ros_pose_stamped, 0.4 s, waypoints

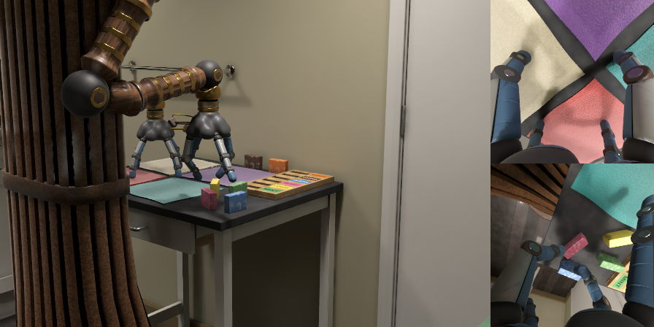R 229 -198 923, 0 0 -100, 94 -34 0, 44, tips 0 -32 179, 145 0 159, 0 31 179, -145 0 159. L 428 253 843, 0 0 -100, 0 -100 0, 195, tips 0 110 179, 110 0 179, 0 -110 179, -110 0 179. Base. Camera -1085 -1470 1327, 74 64 -20, 65 -76 0
right_pose: {position: {x: 0.2287, y: -0.1977, z: 0.9232}, orientation: {x: -0.819, y: -0.573, z: 0.000, w: 0.002}}
right_gripper: {position: 0.0438}
right_thumb: {thumb_x: 0.0000, thumb_y: -0.0320, thumb_z: 0.1789}
right_index: {index_x: 0.1446, index_y: 0.0000, index_z: 0.1589}
right_middle: {middle_x: 0.0000, middle_y: 0.0313, middle_z: 0.1787}
right_ring: {ring_x: -0.1446, ring_y: 0.0000, ring_z: 0.1589}
left_pose: {position: {x: 0.4279, y: 0.2528, z: 0.8429}, orientation: {x: 1.000, y: 0.000, z: -0.001, w: 0.001}}
left_gripper: {position: 0.1954}
left_thumb: {thumb_x: 0.0000, thumb_y: 0.1098, thumb_z: 0.1788}
left_index: {index_x: 0.1099, index_y: 0.0000, index_z: 0.1788}
left_middle: {middle_x: 0.0000, middle_y: -0.1099, middle_z: 0.1788}
left_ring: {ring_x: -0.1098, ring_y: 0.0000, ring_z: 0.1788}
base: {forward: 0.0000, left: 0.0000, turn_left: 0.000}

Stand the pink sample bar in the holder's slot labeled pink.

right_pose: {position: {x: 0.2301, y: -0.1925, z: 0.8626}, orientation: {x: -0.841, y: -0.541, z: -0.002, w: 0.001}}
right_gripper: {position: 0.0440}
right_thumb: {thumb_x: 0.0000, thumb_y: -0.0321, thumb_z: 0.1790}
right_index: {index_x: 0.1463, index_y: 0.0000, index_z: 0.1573}
right_middle: {middle_x: 0.0000, middle_y: 0.0317, middle_z: 0.1789}
right_ring: {ring_x: -0.1463, ring_y: 0.0000, ring_z: 0.1573}
left_pose: {position: {x: 0.4279, y: 0.2527, z: 0.8429}, orientation: {x: 1.000, y: 0.000, z: 0.000, w: 0.001}}
